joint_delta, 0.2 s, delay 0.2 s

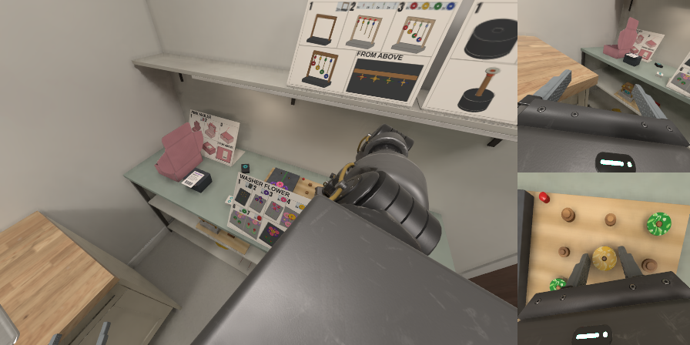R joints 24 79 -100 78 2 -22 -36, 242 -747 34, 27 -39 -88, -82 -57 0, 51. L joints 15 51 -75 93 38 13 -136, 489 256 162, 82 -58 -7, -58 -81 -5, 110. Torso joints 944. Base. Head -48 45. Camera 105 -61 823, 47 -53 -71, -74 -67 0

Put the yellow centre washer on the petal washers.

R500499500499500500500486 B500500500
